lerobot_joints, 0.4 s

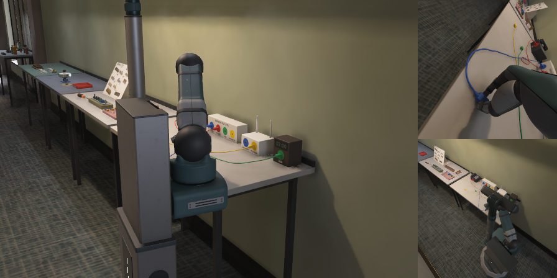R joints -71 48 94 8 -19, 255 572 18, 15 -17 -97, 6 99 -16, 5, tips 15 32 125, 16 61 126, 7 44 67. Torso joints 659. Base. Camera -364 -1132 683, 37 88 -29, 92 -39 0
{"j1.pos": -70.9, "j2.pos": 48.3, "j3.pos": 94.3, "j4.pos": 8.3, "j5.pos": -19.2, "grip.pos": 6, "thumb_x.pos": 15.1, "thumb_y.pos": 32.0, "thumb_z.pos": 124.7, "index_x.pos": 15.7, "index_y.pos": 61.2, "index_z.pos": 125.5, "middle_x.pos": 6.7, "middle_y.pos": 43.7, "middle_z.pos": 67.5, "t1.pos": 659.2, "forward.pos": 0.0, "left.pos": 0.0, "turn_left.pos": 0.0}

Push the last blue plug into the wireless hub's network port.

{"j1.pos": -72.2, "j2.pos": 48.4, "j3.pos": 95.8, "j4.pos": 3.3, "j5.pos": -35.0, "grip.pos": 0, "thumb_x.pos": 15.5, "thumb_y.pos": 39.8, "thumb_z.pos": 122.8, "index_x.pos": 16.4, "index_y.pos": 55.6, "index_z.pos": 124.3, "middle_x.pos": 6.7, "middle_y.pos": 43.7, "middle_z.pos": 66.9, "t1.pos": 659.0, "forward.pos": 0.1, "left.pos": 0.0, "turn_left.pos": 0.0}
